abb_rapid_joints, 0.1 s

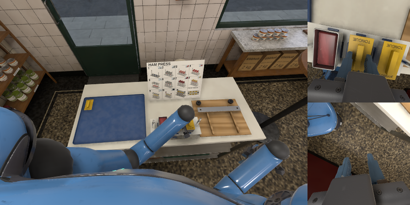R joints 44 -3 113 0 -110 -105, 316 -444 982, 0 0 -100, 87 -49 0, 40. L joints -43 13 99 -13 -103 53, 450 -61 1020, 25 6 -97, 24 -97 0, 30. Torso joints 831. Base. Camera 99 13 1744, 54 10 -84, 19 -98 0
T_ROB_R: MoveAbsJ [44.0,-3.2,113.3,0.0,-109.9,-104.7], vmax, fine, tool0;
T_ROB_R: g_MoveTo 39.7;
T_ROB_L: MoveAbsJ [-42.7,13.2,98.8,-12.7,-103.3,52.6], vmax, fine, tool0;
T_ROB_L: g_MoveTo 30.0;
Set_torso [831.1];
Set_base [0.0,0.0,0.0];

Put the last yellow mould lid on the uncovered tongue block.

T_ROB_L: MoveAbsJ [-42.3,13.8,101.8,-12.8,-106.7,51.4], vmax, fine, tool0;
